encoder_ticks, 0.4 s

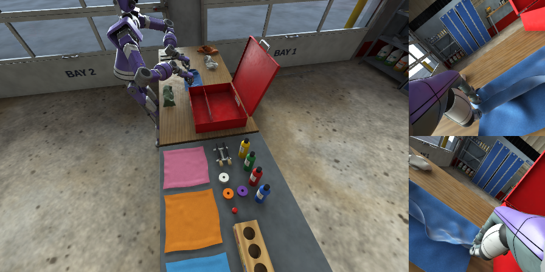R joints 36 64 -57 125 10 -60 72, 413 -230 920, 16 0 -99, 99 -1 16, 0, tips 15 40 125, 17 50 125, 6 45 63, -10 43 56. L joints 83 28 -110 118 14 -84 107, 417 24 921, 17 0 -99, -99 0 -17, 0, tips 13 -43 122, 21 -51 124, 6 -45 63, -10 -43 56. Torso joints 520. Base. Camera 312 -1496 1734, 10 64 -76, 98 -18 -2
2461,2782,1400,3473,2157,1370,2863,0,15,40,125,17,50,125,6,45,63,-10,43,56,2992,2362,796,3386,2210,1091,3264,0,13,-43,122,21,-51,124,6,-45,63,-10,-43,56,520,0,0,2048

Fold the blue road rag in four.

2387,2786,1399,3484,2015,1396,2941,0,17,63,115,21,29,116,6,44,63,-10,43,56,2960,2351,751,3395,2110,1053,3315,0,17,-56,116,20,-37,117,6,-45,63,-10,-42,56,520,0,0,2048
